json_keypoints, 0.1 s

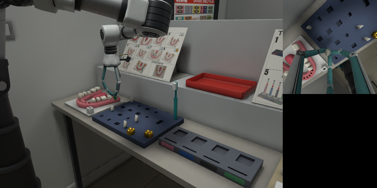R 425 -255 103, 0 0 -100, -100 4 0, 14, tips 0 -23 201, 8 4 199, -7 4 199. Base. Camera -445 -721 466, 88 32 -36, 33 -94 -3
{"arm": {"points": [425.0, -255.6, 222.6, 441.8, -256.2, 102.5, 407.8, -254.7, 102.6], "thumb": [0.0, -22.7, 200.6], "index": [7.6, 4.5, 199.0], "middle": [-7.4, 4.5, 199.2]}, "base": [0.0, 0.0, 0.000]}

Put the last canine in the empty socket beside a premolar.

{"arm": {"points": [435.4, -173.6, 222.3, 445.0, -172.5, 102.3, 425.1, -174.4, 102.4], "thumb": [0.0, -14.4, 198.6], "index": [2.5, -1.9, 196.4], "middle": [-2.6, -0.9, 197.1]}, "base": [0.0, 0.1, 0.000]}
